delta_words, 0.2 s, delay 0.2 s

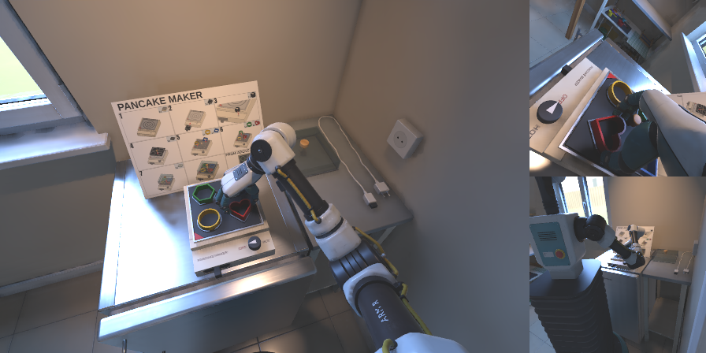R -65 561 368, 0 100 1, -95 0 -30, 54, tips 15 12 124, 24 81 125, 6 82 126, -10 43 56, -22 42 51. Base. Camera 1503, 0 77 64, 100 0 0

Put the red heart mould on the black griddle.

R down 5 close 14t500503500i500497500m500497500r500500500l500500500 B500500500
